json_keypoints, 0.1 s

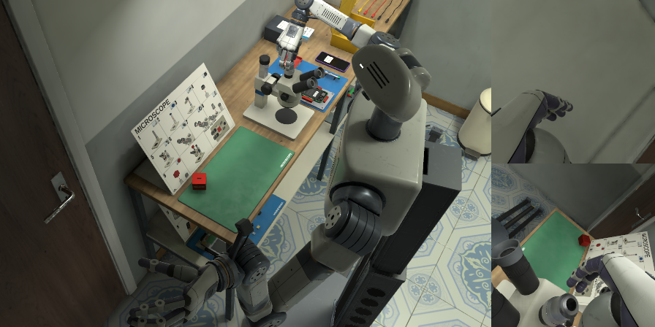R 359 -579 1103, 0 0 -100, 26 97 0, 51, tips 15 15 124, 24 80 126, 6 81 125, -10 40 66, -21 39 59. L 416 523 1480, 95 27 17, 32 -88 -35, 96, tips 15 12 123, 21 -106 124, 4 -106 125, -13 -107 122, -28 -104 102. Base. Camera 187 784 2241, 14 -59 -79, -96 -27 4
{"right": {"points": [359.0, -579.3, 1223.2, 349.5, -613.2, 1103.2, 367.8, -544.9, 1103.3], "thumb": [15.4, 14.9, 124.1], "index": [23.6, 80.2, 125.6], "middle": [6.5, 81.0, 125.0], "ring": [-9.7, 40.2, 65.6], "little": [-21.0, 38.9, 59.2]}, "left": {"points": [302.0, 490.7, 1459.0, 433.9, 471.8, 1459.8, 397.3, 574.4, 1499.9], "thumb": [15.0, 12.0, 123.1], "index": [21.1, -105.6, 124.2], "middle": [3.9, -106.2, 125.3], "ring": [-12.6, -106.9, 121.5], "little": [-28.2, -104.4, 102.2]}, "base": [0.0, 0.0, 0.000]}

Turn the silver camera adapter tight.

{"right": {"points": [358.6, -579.7, 1199.8, 350.6, -608.9, 1079.7, 366.3, -550.0, 1079.8], "thumb": [15.3, 19.2, 123.6], "index": [23.6, 78.0, 124.6], "middle": [6.5, 78.1, 124.4], "ring": [-9.7, 40.4, 65.5], "little": [-20.7, 38.8, 59.7]}, "left": {"points": [302.0, 490.5, 1459.1, 433.9, 471.6, 1459.9, 397.4, 574.2, 1500.0]}}
